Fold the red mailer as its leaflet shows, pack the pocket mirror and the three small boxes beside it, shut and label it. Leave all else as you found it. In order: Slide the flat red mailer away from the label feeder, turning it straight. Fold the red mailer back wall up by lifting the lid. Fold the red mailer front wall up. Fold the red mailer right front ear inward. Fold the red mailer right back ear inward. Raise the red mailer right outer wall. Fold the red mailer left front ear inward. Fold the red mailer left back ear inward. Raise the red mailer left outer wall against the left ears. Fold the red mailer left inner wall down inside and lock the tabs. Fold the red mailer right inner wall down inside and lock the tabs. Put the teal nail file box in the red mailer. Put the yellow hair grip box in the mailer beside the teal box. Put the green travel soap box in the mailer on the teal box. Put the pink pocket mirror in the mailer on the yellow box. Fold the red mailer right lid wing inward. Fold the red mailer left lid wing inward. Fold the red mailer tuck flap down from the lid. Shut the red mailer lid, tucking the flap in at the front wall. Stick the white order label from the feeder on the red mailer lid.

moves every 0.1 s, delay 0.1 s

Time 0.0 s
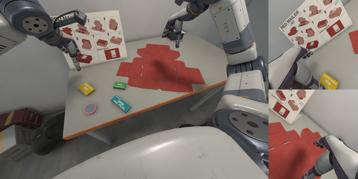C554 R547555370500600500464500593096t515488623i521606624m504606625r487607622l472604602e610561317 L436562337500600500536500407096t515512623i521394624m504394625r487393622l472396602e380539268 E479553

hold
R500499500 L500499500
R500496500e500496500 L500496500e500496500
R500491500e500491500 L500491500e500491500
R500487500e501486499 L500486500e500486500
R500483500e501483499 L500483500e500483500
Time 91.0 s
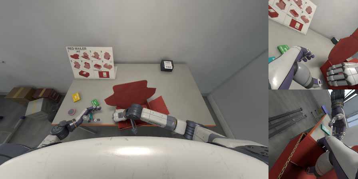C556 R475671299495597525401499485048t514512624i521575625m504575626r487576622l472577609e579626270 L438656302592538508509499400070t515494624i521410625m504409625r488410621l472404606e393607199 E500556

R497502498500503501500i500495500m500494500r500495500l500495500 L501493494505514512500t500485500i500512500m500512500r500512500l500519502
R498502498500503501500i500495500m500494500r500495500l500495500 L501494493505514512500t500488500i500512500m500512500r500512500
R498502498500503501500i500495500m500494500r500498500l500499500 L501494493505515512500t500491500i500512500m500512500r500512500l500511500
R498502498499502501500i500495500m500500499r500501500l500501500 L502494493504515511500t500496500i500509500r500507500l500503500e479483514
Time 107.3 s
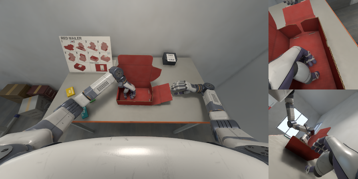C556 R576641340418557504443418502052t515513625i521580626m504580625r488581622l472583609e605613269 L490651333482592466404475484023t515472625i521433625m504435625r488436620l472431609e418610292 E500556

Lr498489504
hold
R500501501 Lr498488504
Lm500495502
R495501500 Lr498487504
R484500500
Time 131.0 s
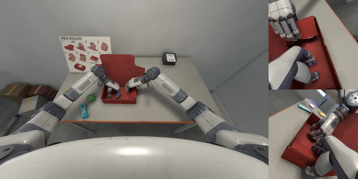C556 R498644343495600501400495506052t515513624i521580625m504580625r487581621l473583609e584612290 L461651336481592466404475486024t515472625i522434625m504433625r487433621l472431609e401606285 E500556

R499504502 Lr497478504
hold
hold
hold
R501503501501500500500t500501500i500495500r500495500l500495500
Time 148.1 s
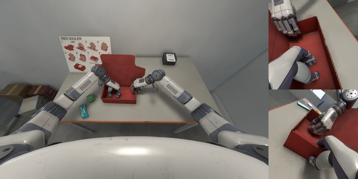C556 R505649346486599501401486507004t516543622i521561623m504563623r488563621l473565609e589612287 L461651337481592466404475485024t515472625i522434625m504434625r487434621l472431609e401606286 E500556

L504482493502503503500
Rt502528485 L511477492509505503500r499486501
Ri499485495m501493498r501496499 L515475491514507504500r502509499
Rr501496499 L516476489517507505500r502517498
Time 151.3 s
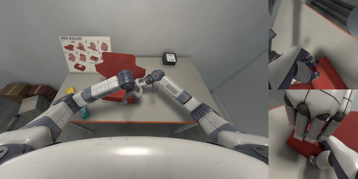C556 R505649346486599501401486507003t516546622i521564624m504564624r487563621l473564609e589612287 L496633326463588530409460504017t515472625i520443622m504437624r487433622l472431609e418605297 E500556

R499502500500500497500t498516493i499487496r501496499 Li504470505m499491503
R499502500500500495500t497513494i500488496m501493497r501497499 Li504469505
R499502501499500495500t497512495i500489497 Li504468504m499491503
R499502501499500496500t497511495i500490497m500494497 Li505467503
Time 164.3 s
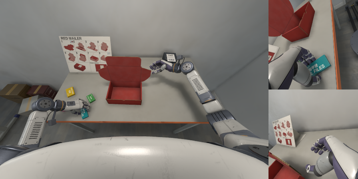C556 R535617373414550488486499599045t515517624i521577626m504577626r487578621l472580609e604609277 L410654306500600500413500451043t515484625i521425626m504425625r487425622l473423609e394616217 E500556

Lt500495500i500506500m500505500r500506500l500505500
Lt500500499i500507500m500505500r500506500l500505500
Lt500496499i500503499m500501499r500502499l500506500
Lt501488498i500504498m500501499r500502499
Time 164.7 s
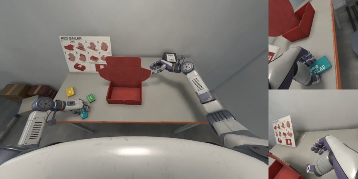C556 R535617373414550488486499599045t515517624i521577626m504577626r487578621l472580609e604609277 L411653306500600500413500451037t515483625i521430626m504430626r487431622l473429609e393616217 E500556

Lt501480497i500505498m500501499r500502499
Li500507498m500503499r500501500
L500499500i500509498r500502500l500501500
L500495500i500510498m501504499
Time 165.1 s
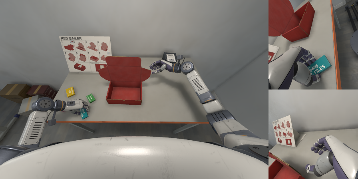C556 R535617373414550488486499599045t515517624i521577626m504577626r487578621l472580609e604609277 L410654306500600500413500451035t516480624i521430625m504430625r487431622l473433609e394616217 E500556

L500484500r501503499
L500473500
L500465500e492496506
L500465500
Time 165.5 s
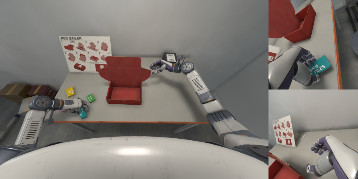C556 R535617373414550488486499599045t515517624i521577626m504577626r487578621l472580609e604609277 L411648306500600500413500451035t516480625i521430625m504430625r488431622l473434609e392614218 E500556

L500477500
L500491500
hold
hold
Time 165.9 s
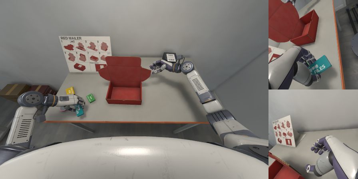C556 R535617373414550488486499599045t515517624i521577626m504577626r487578621l472580609e604609277 L410638306500600500413500451035t516480625i522430625m504430625r488431622l473434609e389613220 E500556

hold
L506495514500502500500
L512489528500505500500
L516484541500507500500
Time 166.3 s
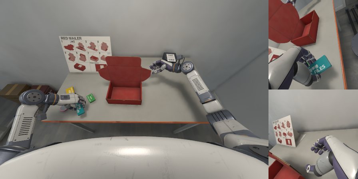C556 R535617373414550488486499599045t515517624i521577626m504577626r487578621l472580609e604609278 L411637307500600500412500452035t516480625i522430625m504430625r488431622l473434609e389613222 E500556

L518483545500508499500
L519483546500507499500e500497559
L522483545500507500500e506497559
L528485537501508500500e511498551
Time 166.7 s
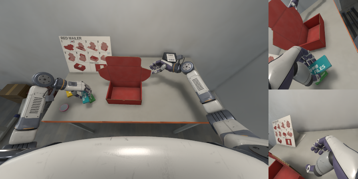C556 R535617373414550488486499599045t515517624i521577626m504577626r487578621l472580609e604609277 L419630327501600500407500462035t516480625i522430625m504430625r488431622l473434609e385611244 E500556

L535489528501508500500e514500542
L544495515501508500500e518505531
L550499506500508500500e521508524
L553500502500508500500t499483496i499509498e523509521
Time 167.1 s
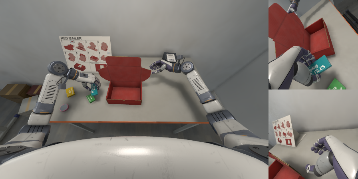C556 R535617373414550488486499599045t515517624i521577626m504577626r487578621l472580609e604609277 L434627337500600500404500473035t516480625i522430625m504430625r488431622l473434609e391611262 E500556

L554500502500507499500e524509521
L554501502500507499500e526509521
L554501502500508499500e528508522
L553501502501508500500e529506522
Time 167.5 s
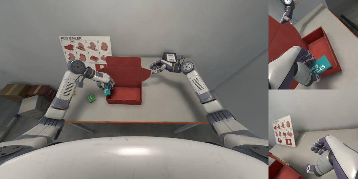C556 R535617373414550488486499599045t515517624i521577626m504577626r487578621l472580609e604609277 L454627338500600500402500482035t515480624i521430625m504430625r488431622l473434609e401615271 E500556

L553503502501508500500e531505521
L553507502500508500500
L552511503500508499500
L550515504500507499500
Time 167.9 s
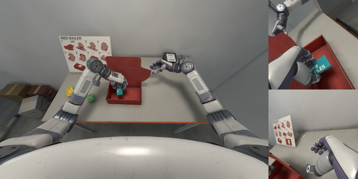C556 R535617373414550488486499599045t515517624i521577626m504577626r487578621l472580609e604609277 L475628339500600500400500494035t515480624i521430625m504430625r488431622l473434609e413617280 E500556

L545518503500507500500
L529527502
L513536501501502500500
L503541500
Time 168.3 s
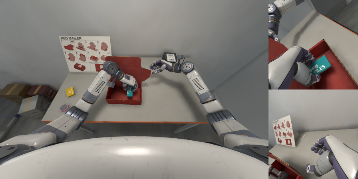C556 R534617373414550488486499599045t515517624i521577626m504577626r487578621l472580609e603609277 L493636340500600500400500503035t515480624i521430625m504430625r488431622l473434609e424618284 E500556

L500537500
L499528500
L500518500
L500508500
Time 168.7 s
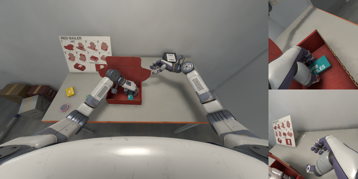C556 R535617373414550488486499599045t515517624i521577626m504577626r487578621l472580609e604609277 L494651340500600500400500503035t515480624i521430625m504430625r488431622l473434609e425621280 E500556

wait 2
Lt500492498i500505499m500502499r500501500
Lt500501500i500501500m500501500r500501500
Lt500502500i500498500m500498500r500498500l500498500
Lt500503500i500495500m500495500r500495500l500495500
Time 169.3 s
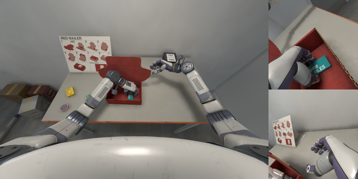C556 R535617373414550488486499599045t515517624i521577626m504577626r487578621l472580609e604609277 L494653340500600500400500503036t515481624i521430625m504430625r488431622l473434609e425621279 E500556

Lt500505500i500491500m500491500r500490500l500487500
Lt500504500i500492500m500493500l500488500
Lt500501500i500495500l500491500
Li500499500r500499500
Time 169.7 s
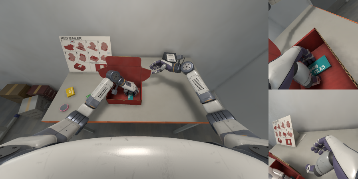C556 R535617373414550488486499599045t515517624i521577626m504577626r487578621l472580609e604609277 L494653340500600500400500503049t515486624i521422625m504422625r488422622l473423609e425621279 E500556

L500497500
L500493500
L498484500
L496473500e499496505
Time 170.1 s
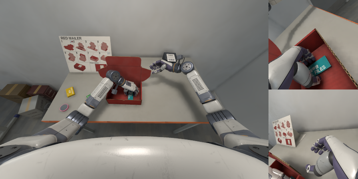C556 R535617373414550488486499599045t515517624i521577626m504577626r487578621l472580609e604609277 L494651340500600500400500503049t515485624i521421625m504421625r488421622l473419609e425621280 E500556

L491462500
L487453499
L477455498499497500500
L467464496499495500500
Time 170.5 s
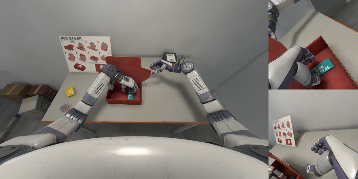C556 R535617373414550488486499599045t515517624i521577626m504577626r487578621l472580609e604609277 L490638340500600501400500503049t515485624i521421625m504421625r488421622l473419609e423619283 E500556

L456479496499493500500
L449490498500493500500
L445497501500492500500e469497480
L444500502500492500500e471497480
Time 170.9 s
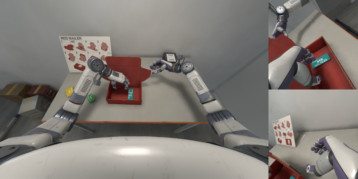C556 R535617373414550488486499599045t515517624i521577626m504577626r487578621l472580609e604609277 L474627339500600500400500495049t515485624i521421625m504421625r488421622l473419609e412616280 E500556

L445500502499493500500
L445500502500493500500
L444499503500492500500
L444500502500492501500
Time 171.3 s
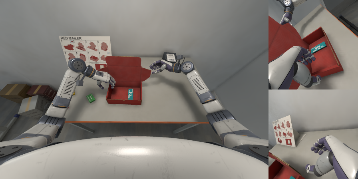C556 R535617373414550488486499599045t515517624i521577626m504577626r487578621l472580609e604609277 L451626339501600500401501484049t515485624i521421625m504421625r488421622l473419609e399614271 E500556

L444501503500492501500
L445504504500493500500
L445507505500493500500e486492487
L445510506500492500500
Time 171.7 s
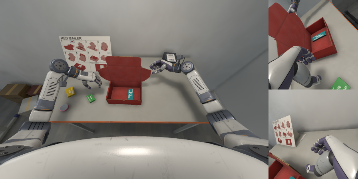C556 R535617373414550488486499599045t515517624i521577626m504577626r487578621l472580609e604609277 L429627340501600501404501473049t515485624i521421625m504421625r488421622l473419609e390610264 E500556

L445511507500492501500
L446511507500492501500
L445511507500492501500
L445511506500492500500
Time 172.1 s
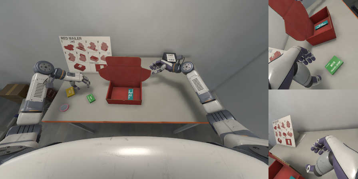C556 R535617373414550488486499599045t515517624i521577626m504577626r487578621l472580609e604609277 L406631343501600501407501463049t515485624i521421625m504421625r488421622l473419609e385606260 E500556

L446510506500493500500
L446510506500493501500
L449510507500493501500
L454509506500493501500
